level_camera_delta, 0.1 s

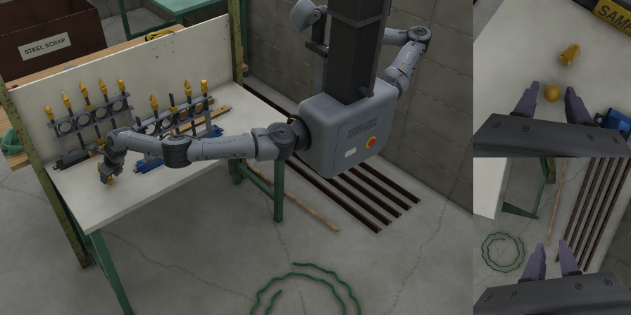R 371 1125 1802, -23 97 11, 42 0 91, 27. L -589 1219 1295, -39 88 26, 56 0 83, 47. Base. Camera 1260, -3 66 75, 100 5 0

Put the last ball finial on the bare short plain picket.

R500500500 L499500500500500500460 B500500500
